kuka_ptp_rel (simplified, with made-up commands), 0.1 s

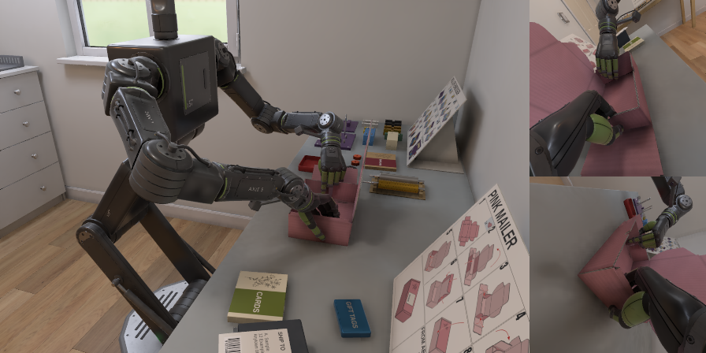R joints 68 47 -98 101 77 -24 -49, 485 -104 26, 46 5 -89, -5 100 3, 24, tips 15 31 122, 21 71 125, 4 68 124, -12 66 122, -28 68 109. L joints 25 33 -30 95 77 -70 -45, 447 114 32, -3 -20 -98, -31 93 -18, 0, tips 12 -41 123, 17 -51 126, 6 -45 63, -10 -43 56, -22 -42 51. Torso joints 421. Base. Camera 617 -973 590, -29 86 -42, 95 31 -1

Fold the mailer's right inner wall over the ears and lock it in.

R: PTP_REL {A1 -2.50, A2 0.70, A3 2.81, A4 -1.55, A5 10.11, A6 -0.33, A7 -11.45}
R: GRIP(6.6)
R: SET_thumb({thumb_x 0.1, thumb_y 1.2, thumb_z -0.1})
R: SET_index({index_x 0.0, index_y -1.5, index_z -0.1})
R: SET_middle({middle_x 0.0, middle_y -1.4, middle_z -0.3})
R: SET_ring({ring_x 0.0, ring_y -1.2, ring_z 0.0})
R: SET_little({little_x -0.1, little_y -1.0, little_z 0.0})
